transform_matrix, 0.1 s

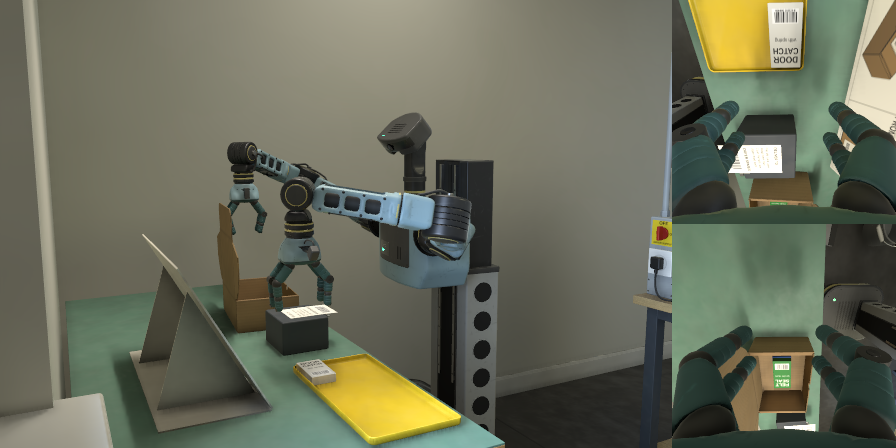R 499 -212 212, -1 0 -100, -100 0 1, 62, tips 19 -39 131, 19 39 131, -19 39 131, -19 -39 131. L 494 368 137, 0 -1 -100, 100 7 0, 88, tips 19 52 131, 19 -52 131, -19 -52 131, -19 52 131. Base. Camera 815 1548 456, -32 -94 -13, -95 32 -1
right matrix: -0.002 -1.000 -0.006 0.499 -1.000 0.002 0.005 -0.212 -0.005 0.006 -1.000 0.212; gripper: 0.062; thumb: 0.019 -0.039 0.131; index: 0.019 0.039 0.131; middle: -0.019 0.039 0.131; ring: -0.019 -0.039 0.131
left matrix: -0.072 0.997 -0.002 0.494 0.997 0.072 -0.010 0.368 -0.010 -0.002 -1.000 0.137; gripper: 0.088; thumb: 0.019 0.052 0.131; index: 0.019 -0.052 0.131; middle: -0.019 -0.052 0.131; ring: -0.019 0.052 0.131
base: 0.000 0.000 0.000

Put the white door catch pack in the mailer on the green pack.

right matrix: -0.002 -1.000 -0.006 0.499 -1.000 0.002 0.004 -0.212 -0.004 0.006 -1.000 0.212; index: 0.019 0.040 0.131; ring: -0.019 -0.040 0.131
left matrix: -0.087 0.996 0.000 0.492 0.996 0.087 -0.001 0.435 -0.001 0.000 -1.000 0.120; index: 0.019 -0.053 0.131
